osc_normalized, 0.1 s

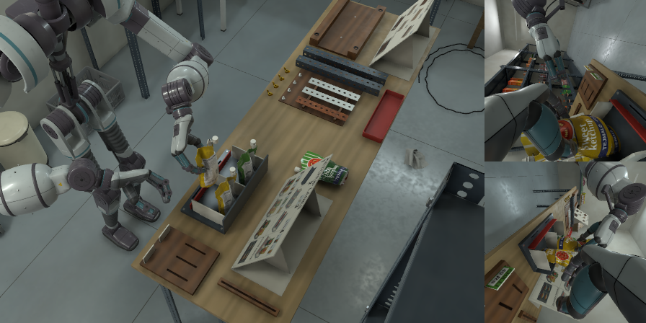R 578 -265 196, 84 -14 -52, 17 98 1, 34, tips 21 31 153, 30 85 154, 5 85 154. L 619 -72 208, 72 2 -70, -8 100 -6, 42, tips 23 -19 154, 30 -80 155, 5 -80 155. Base. Camera 1216 -812 1499, -30 51 -81, 87 50 -1

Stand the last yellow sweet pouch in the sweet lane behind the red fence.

[0.000, 0.000, 0.000, 0.000, 0.000, 0.000, 0.42, 0.000, 0.000, 0.000, 0.000, 0.000, 0.000, 0.000, 0.000, 0.000, 0.009, -0.012, -0.012, 0.006, -0.006, 0.028, 0.55, 0.000, 0.000, 0.000, 0.000, 0.000, 0.000, 0.000, 0.000, 0.000, 0.000, 0.000, 0.000]
